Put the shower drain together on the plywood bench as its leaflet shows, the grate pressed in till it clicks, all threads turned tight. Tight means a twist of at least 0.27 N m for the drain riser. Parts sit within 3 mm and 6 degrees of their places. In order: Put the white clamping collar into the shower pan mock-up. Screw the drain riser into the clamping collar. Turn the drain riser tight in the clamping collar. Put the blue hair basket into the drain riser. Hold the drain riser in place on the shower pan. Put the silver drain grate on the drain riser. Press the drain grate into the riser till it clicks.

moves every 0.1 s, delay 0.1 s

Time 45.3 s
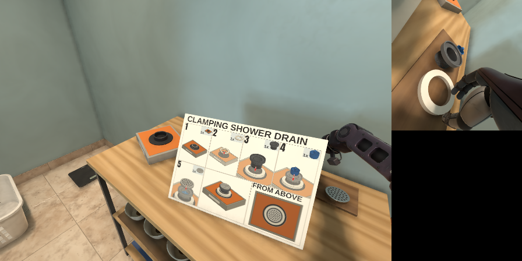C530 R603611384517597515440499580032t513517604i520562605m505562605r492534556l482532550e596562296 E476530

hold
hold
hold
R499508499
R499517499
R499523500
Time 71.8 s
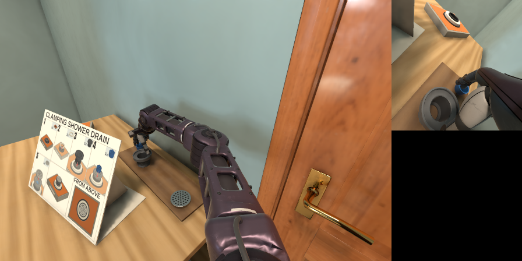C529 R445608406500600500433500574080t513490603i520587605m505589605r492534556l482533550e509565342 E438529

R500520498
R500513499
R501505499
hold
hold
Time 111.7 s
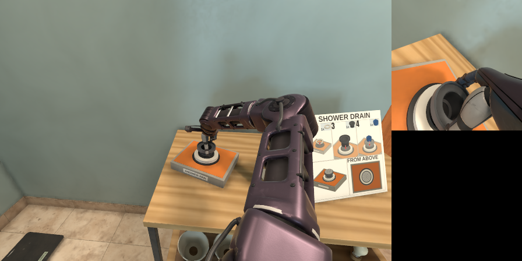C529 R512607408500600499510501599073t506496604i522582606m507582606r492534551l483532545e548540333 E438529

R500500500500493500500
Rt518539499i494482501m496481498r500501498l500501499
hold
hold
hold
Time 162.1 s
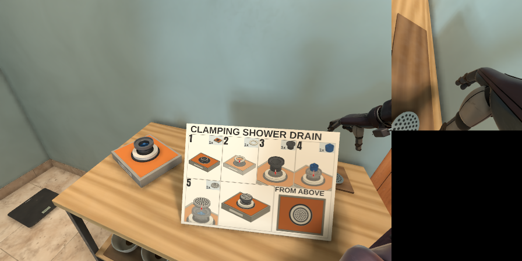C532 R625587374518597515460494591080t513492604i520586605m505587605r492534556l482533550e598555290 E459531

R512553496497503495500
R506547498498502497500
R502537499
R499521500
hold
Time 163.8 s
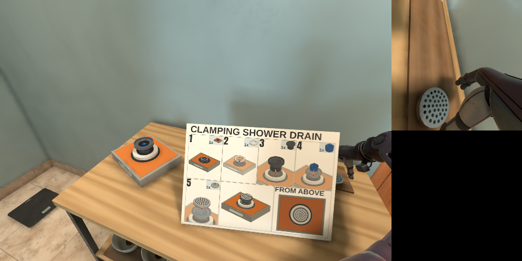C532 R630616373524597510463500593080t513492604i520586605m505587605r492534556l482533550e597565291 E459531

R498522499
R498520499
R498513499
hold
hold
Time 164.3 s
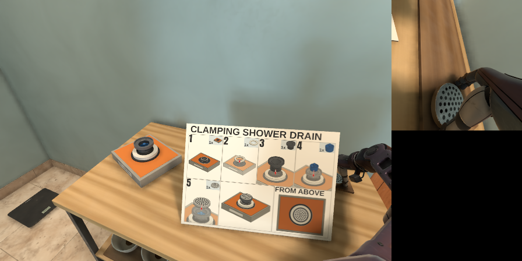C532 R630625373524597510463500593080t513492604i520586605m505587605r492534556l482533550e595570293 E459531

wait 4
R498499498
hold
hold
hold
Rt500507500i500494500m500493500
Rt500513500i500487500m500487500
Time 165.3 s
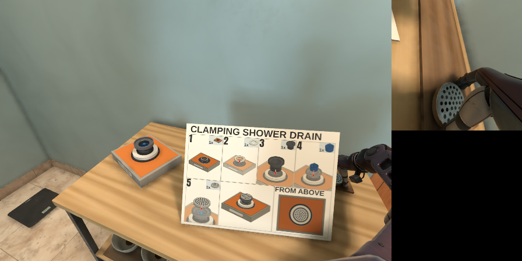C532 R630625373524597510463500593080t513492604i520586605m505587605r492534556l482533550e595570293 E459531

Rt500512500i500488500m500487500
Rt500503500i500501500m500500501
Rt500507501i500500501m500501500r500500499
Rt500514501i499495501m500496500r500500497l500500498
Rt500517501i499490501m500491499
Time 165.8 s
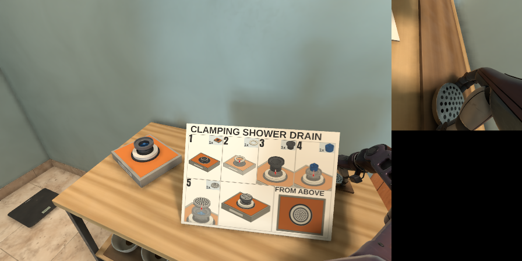C532 R630625373524597510463500593066t513500604i520580605m505579606r492534555l482533550e595570293 E459531

R498498499l501500498
R498496499t501517500i499489500m500489499r500500498l501500498
R499491499m500490499r500500498
R498487500r500500498l500500498
R498483500t501518499r500500498l500500498
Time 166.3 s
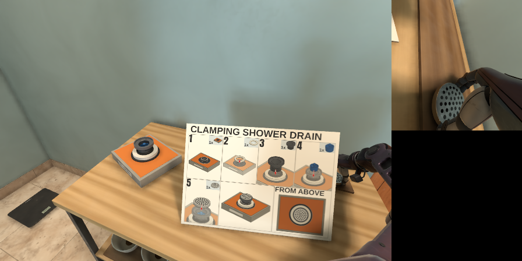C532 R630624373524597510463500593063t513502605i520578605m505577605r492534552l483533547e596569292 E459531

R497481499
R498486499r500500498l500501498
hold
hold
Rr500501499l500501499
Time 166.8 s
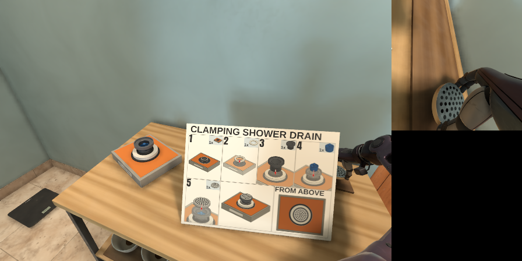C532 R630618373524597510463500593063t513501605i520577605m505577605r492533549l482534544e597567291 E459531

R498499499
R498490499
R497476499
R495460500501499501500t500519500r499501499
R491448501502498503500
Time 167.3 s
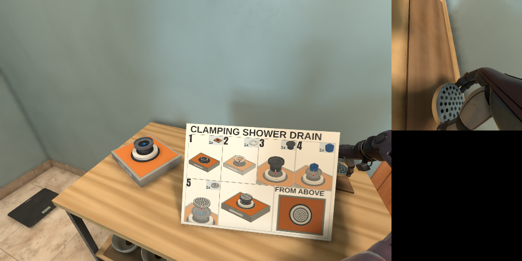C532 R630612373524597510463499593063t513501605i520577605m505577605r492534548l482535543e597565291 E459531

R486444502504496506500
R480444504505494507500
R474447506507493509500
R467451508508492510500
R461457508508492510500
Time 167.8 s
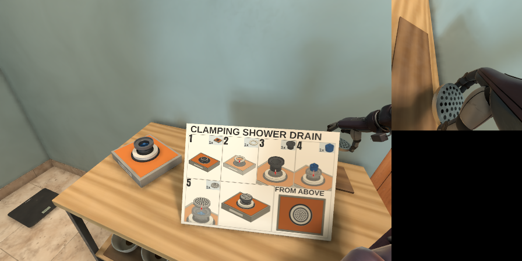C532 R621585375511597520456487589063t513501605i520577605m505577605r491535547l482535543e598557290 E459531

R455462509508491510500
R451468510508491509500
R448474511508492508500
R446479510508493507500
R444483510507493506500
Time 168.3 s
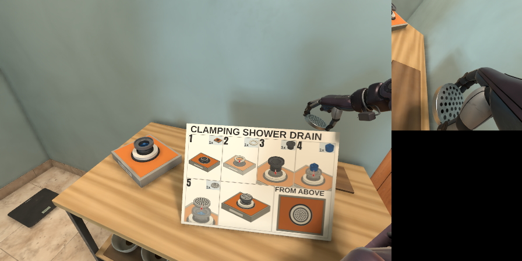C532 R598569381493594533447468579063t512501605i520577605m505577605r491535547l482535543e598557290 E459531

R443486510506493505500
R442489510504494503500
R441492509503495502500
R441494509503496501500
R440496509502497501500
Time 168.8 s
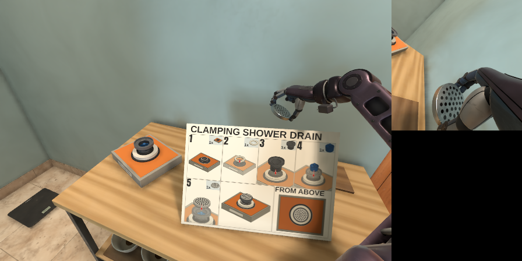C532 R569563386484591539442459570063t512501605i520577605m505577605r491535547l482535543e597557292 E459531

R440497509502497500500t502519500r500501500
R440499508501498499500
R439500508500498498500
R440502508499499497500
R439503508499499497500
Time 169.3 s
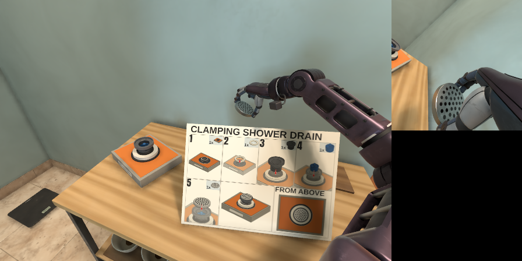C532 R540562391484590540438459568063t513501605i520577605m505577605r491536547l482535543e591555302 E459531

R440504507498499496500
R439505507497500496500
R439506507497501495500
R440508507497501495500
R441509506497501495500
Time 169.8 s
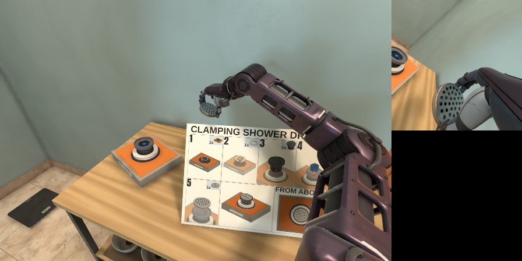C532 R511565395491593535436467569063t514501605i520577605m505577605r491536547l482535543e576556318 E459531

R441511506496501494500
R441512505496502494500
R441514505495502493500t500519500m500492500
R443516505495502493500
R443518505495503493500
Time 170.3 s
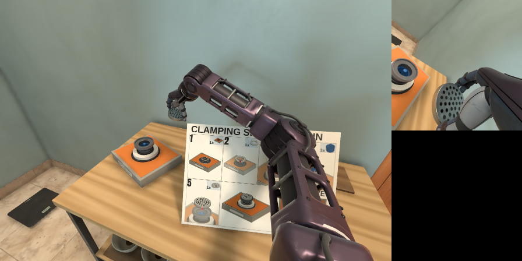C532 R482572398502596527435480573063t513501605i520577605m505577605r491536547l482535543e551558332 E459531

R444521505496503493500e438497507
R445525505496503493500e437497502
R450530505496503493500
R455536504496503493500
R466539502497503494500
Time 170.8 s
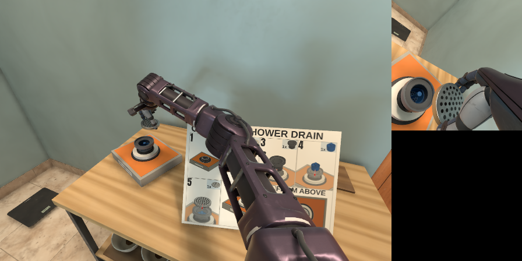C532 R456584401515597518437495578063t513501605i520577605m505577605r491536547l482535543e519556335 E459531

R478538501
R491527500499501499500
R498514500
hold
R500499498501500500500
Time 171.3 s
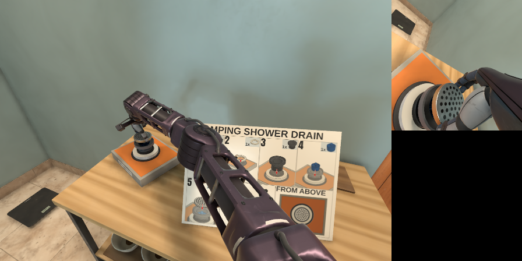C532 R448598402519597514439501579063t513501605i520577605m505577605r491536547l482535543e503560331 E459531

R500499498
hold
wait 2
R501498498
R502498498
hold
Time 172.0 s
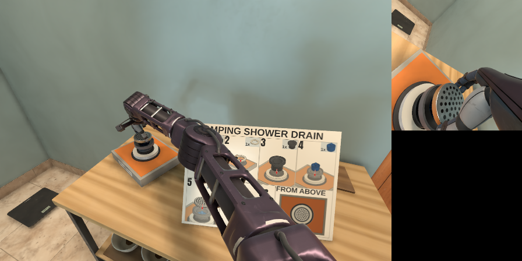C532 R448598402520597515439500579063t513501605i520577605m505577605r491536547l482535543e503561332 E459531

Rt499519499
hold
hold
R500500499
R499502499501500498500
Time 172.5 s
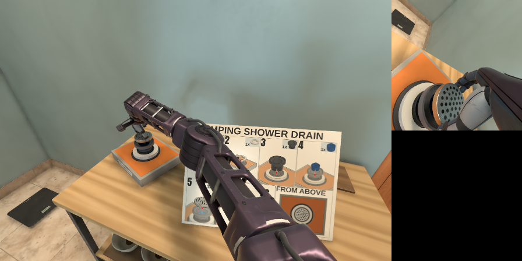C532 R449598402520597515439500579063t512501605i520577605m505577605r491536547l482535543e504561332 E459531

R499504498t502518500i500491501m500491499
R499505498
R501505499
R501505499
R500505498
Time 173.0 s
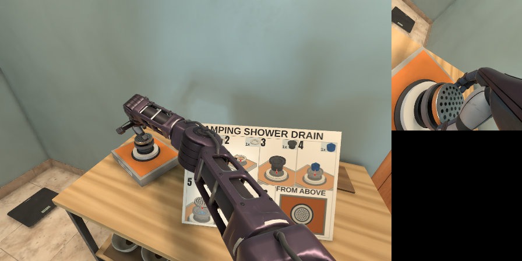C532 R449601402521596516439501579063t513501605i520578606m505577605r491536547l482535543e503562331 E459531

R500505498
R500505498
hold
hold
R500499499
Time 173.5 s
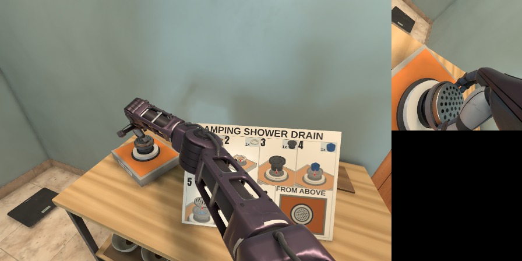C532 R448603402521596516439500579063t513501605i520578606m505577605r491536547l482535543e503563332 E459531

hold
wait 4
Rt501509501i499495501m500496500
Rt499500500i500499500m500499500
Rt500498500i500502500m500502500
Rt500496500i500504500m500504500
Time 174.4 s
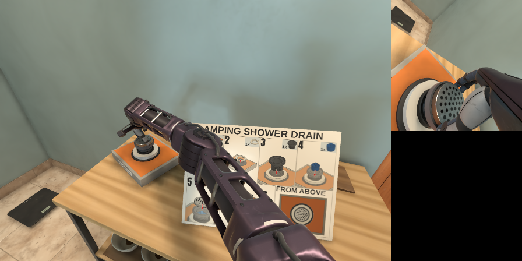C532 R448603402521596516439500579064t513500605i520578606m505578605r491536547l482535543e503563331 E459531

Rt500494500i500506500m500508500r500500501l500500501
Ri500508499r500499504l501498502
Ri500507499r500499503l500499504
Rt500499500i500501500m500501500r500499505l500499503
R500496498r500499504
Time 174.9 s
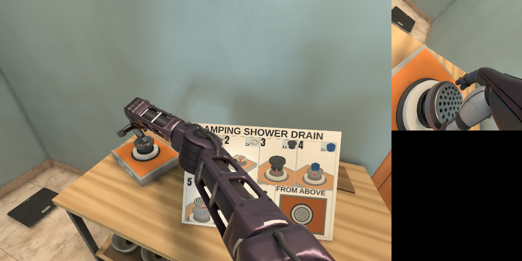C532 R449603402521596516439500579080t513493604i520588605m505586605r492535550l482533545e503563331 E459531

R500491498r500499504l500500501
R500485498i500499500r500500502l500500501
R500481498r500500501l500500501
R500482499l500500501
Rl500500501
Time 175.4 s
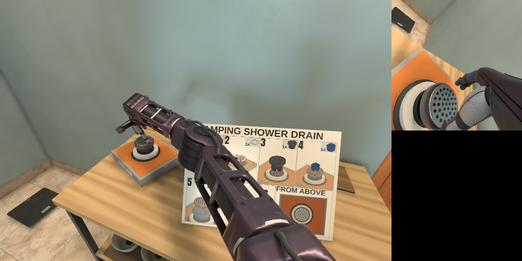C532 R449598402521596516439500579080t513493604i520585605m506586605r492534555l482533548e503561331 E459531

Rl501500501
R500499498l501500501
Rl500500501
Rl500500501
hold
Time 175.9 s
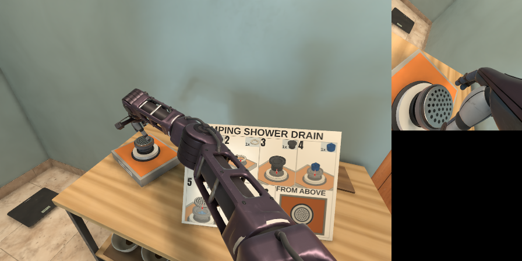C532 R449596402521596516439500579080t513493604i520585605m506586605r492534555l482533549e503560331 E459531

Rt514507501i500506498m500503500r500500501
Rt539531497i501518492m499514498r500498512l501498504
Rt549555482i502525485m499530491r497520539l497505524
Rt531571466i502527479m498535483r494563540l490535537
Rt497566462i501519482m499526484r494587510l480562521
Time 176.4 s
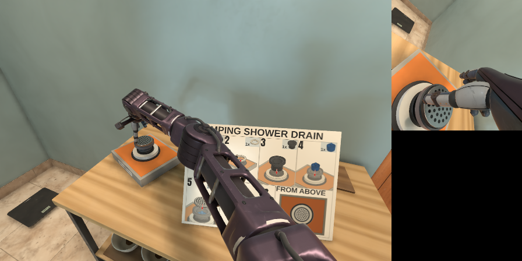C532 R449596402521596516439500579063t561532595i522606595m505609601r490540585l484535567e503560331 E459531

Rt482542475i501510489m499511491l486560499
Rt487516491i500503497m500504496r500522489l497537485
Rt496501501i497494506m500495504r500502498l500513490
Rt496489508i492468520m499465517r501482511l501498502
Rt489478510i493440522m500425506r503441508l506466513
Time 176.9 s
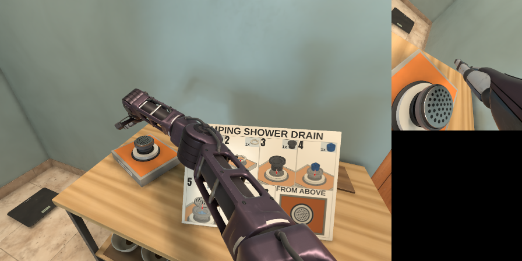C532 R449596402521596516439500579023t551583566i520614589m504623591r486615588l466600574e503560331 E459531

Rt480468506i496438513m501422474r505423479l513438498
Rt474465496i500455500m502450458r505442458l513442473
Rr502478462l503468464
Rt489486495i500496499l504493478
Rt494496497i499501500m500499497l503500492
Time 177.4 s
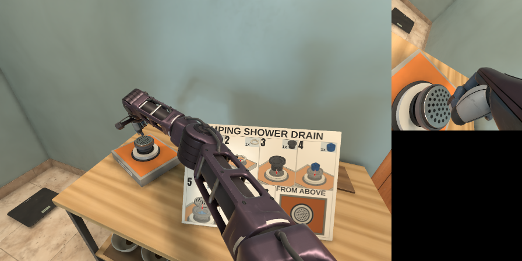C532 R449596402521596516439500579000t524541571i515540604m505537564r491534558l479532555e503560331 E459531

R500499499501501500500t495498497r500500498
R501501498504506503500l501500498
R502504497507512505500t499499499
R503507497509516507500t499500499
R502507497509516508500
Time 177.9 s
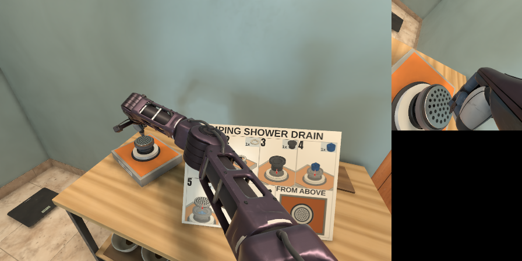C532 R449597402519596520448493585000t519537569i515539604m505536563r491534555l481532550e506561332 E459531

R501507497509516509500i500501501
R501506497509516509500
R501506497509516510500
R501507498508515509500t500500499
R502507499505510506500
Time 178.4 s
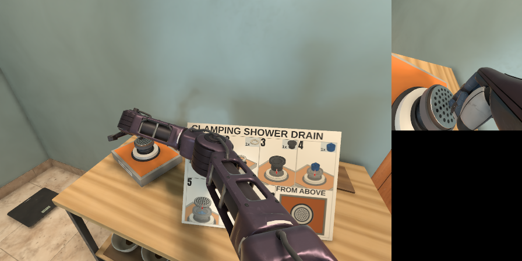C532 R450600402511595530476473593000t518537568i515540604m505536563r491534555l481532550e510567333 E459531

R501507498
R502507498
R502509499
R503512500i499500500
R503514501
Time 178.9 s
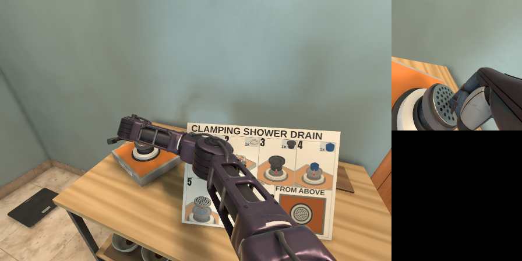C531 R450602402508594534483468593000t518537567i514542605m505536563r491534555l481532550e511570334 E459531

Ri500498499
Ri500496499
Ri500496499
R503513502i500497499
Ri501495498
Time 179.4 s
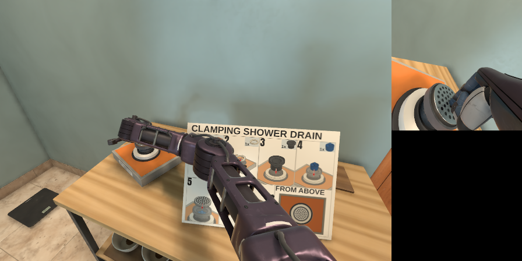C531 R450602402508594534483467593000t518537567i514543605m505536563r491534555l481532550e511570334 E459531

R500497502499500499500i501496499
R502491502498501499500
R503478502499500502500i500497499
R503463499500499505500i500501500
R501454498501498508500
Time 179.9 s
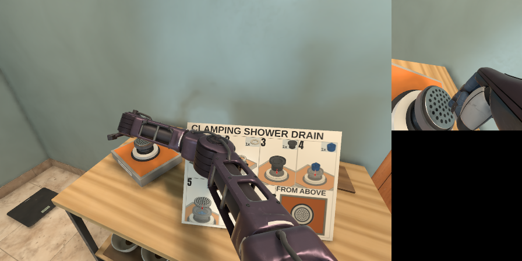C532 R451597402507594533484468593000t518537567i515538604m505536563r491534555l481532550e512568333 E459531

R501459498500498509500i500502501
R501472499500499507500
R500486499
hold
hold
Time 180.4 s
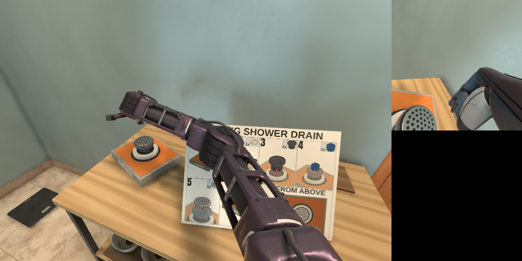C532 R450583402496594533485466593000t518537567i515541605m505536563r491534555l481532550e515563334 E459531

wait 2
Rt500500502i499502501
Rt499499515i499514503m500501509r500499504l500500501
Rt497484532i500531503m499512529r500501521l501498512
Rt496464534i502538501m498531539r499523542l499509533
Rt496456520i504533498m499548531r498546541l495536539
Ri503523496m500537513r499553523l494553523
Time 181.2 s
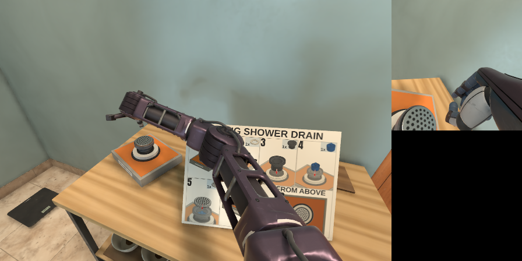C532 R451583402496594533485466593021t515523599i514567608m504547592r491536580l482530566e515563334 E459531

Rt499484497m500523501r500534505l496544502
Rm500510499r500516498l500519495
Rl501508496
Rt500499500
hold
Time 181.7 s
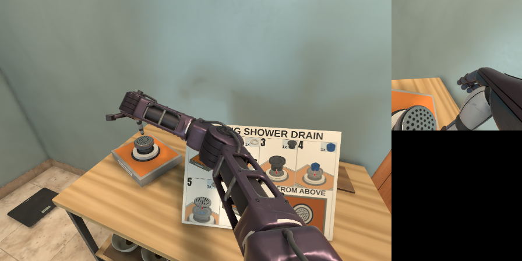C532 R451583402496594533485466593080t513490603i517589604m503589605r490589602l477583589e515563334 E459531

hold
hold
hold
hold
hold
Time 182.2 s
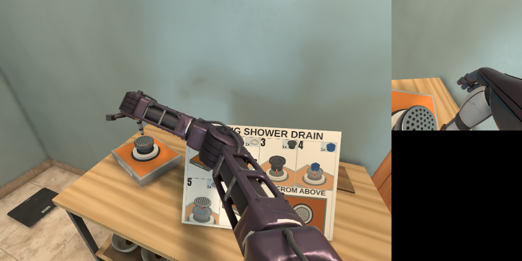C532 R451583402496594533485466593080t513489603i517589604m503589605r490590602l477587586e515563334 E459531

hold
hold
hold
hold
hold
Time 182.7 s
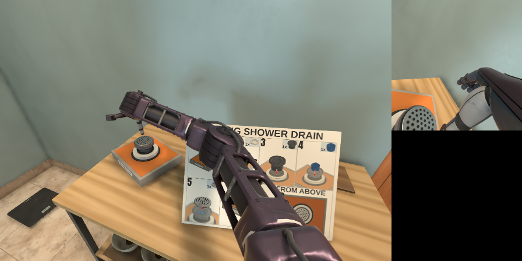C532 R451583402496594533485466593080t513490603i517589604m503589605r490590602l477587586e515563334 E459531

done
